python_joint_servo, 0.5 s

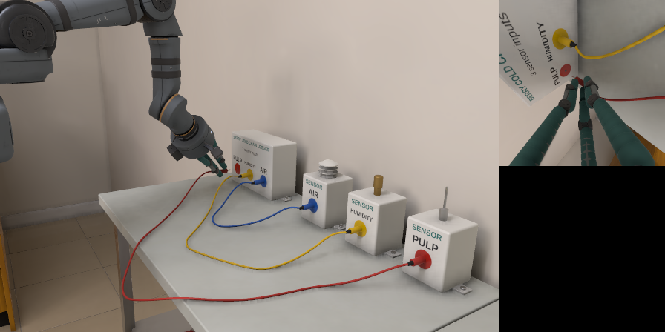R joints -35 18 68 111 152 54 54, 678 291 54, 63 37 -69, -36 -65 -67, 15. Torso joints 887. Base. Camera 133 -790 403, 49 83 -27, 86 -51 1
arm.servo_j([-0.603, 0.306, 1.189, 1.943, 2.654, 0.939, 0.939])
arm.gripper.move(0.015)
torso.move(0.887)
base.move(0.000, 0.000, 0.000)

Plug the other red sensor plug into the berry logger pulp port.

arm.servo_j([-0.592, 0.306, 1.184, 1.925, 2.654, 0.914, 0.953])
arm.gripper.move(0.008)
